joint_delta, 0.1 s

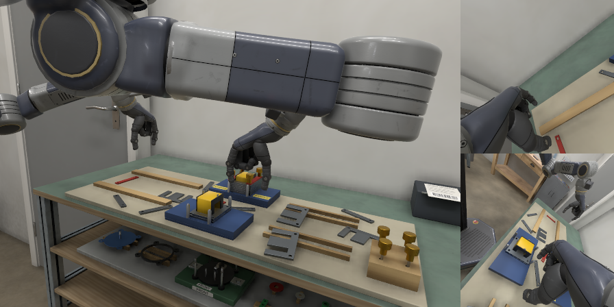R joints 69 84 -91 91 118 -74 -70, 430 -250 116, -1 -1 -100, 5 100 -1, 46, tips 15 5 125, 15 88 126, 6 44 75, -10 40 66, -21 39 59. L joints 43 63 -72 99 38 -85 46, 553 174 125, 0 0 -100, -100 -3 0, 46, tips 15 -5 124, 15 -88 125, 6 -43 74, -10 -40 66, -21 -39 60. Torso joints 560. Base. Camera -162 -511 329, 86 45 -23, 47 -88 4

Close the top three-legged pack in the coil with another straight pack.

R569517475586428648726501t500500500i500500500m500499499r500500499l500500500 L405513506432444461616501t500500500i500500500m500500500r500500500l500500500 T502 B500500500
